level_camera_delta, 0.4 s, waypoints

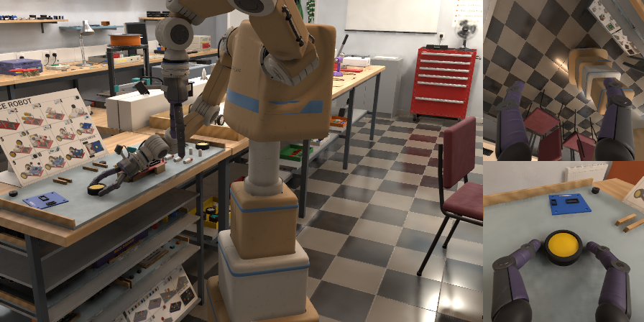R -458 563 1384, -75 45 -49, -55 0 84, 76, tips 0 -46 146, 0 46 146. L -140 289 995, 0 100 0, -24 0 97, 126, tips 0 75 146, 0 -74 147. Base. Camera 588, 0 32 95, 100 -2 0

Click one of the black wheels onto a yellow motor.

R501501500500500500490t500505500i500495500 L500500500500500500500 B500500500
